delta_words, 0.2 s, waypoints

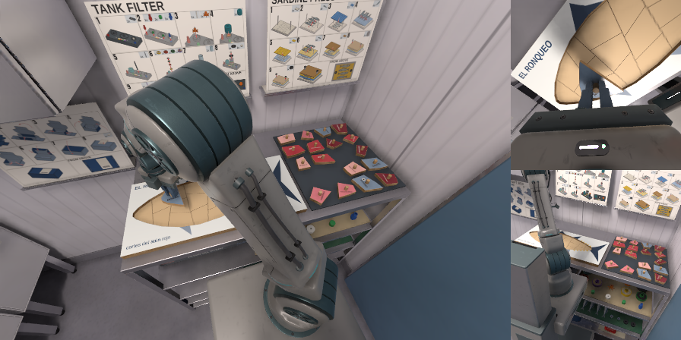R -274 540 376, 1 100 0, 94 -1 -34, 12. Base. Head -17 49. Camera 641, 0 75 66, 100 0 0

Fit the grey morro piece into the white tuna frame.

R left 56 down 2 near 14 cw 4 close 12 B500500500
